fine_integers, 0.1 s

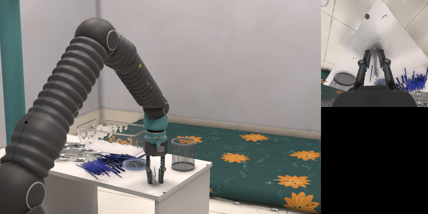R 105 607 16, 0 0 -100, -81 -58 0, 22. Camera 739 -794 604, -39 89 -23, 91 40 1
10499,60737,1554,27884,-14379,22,2249

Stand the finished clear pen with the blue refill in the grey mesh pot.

10505,60756,1492,27877,-14379,29,39
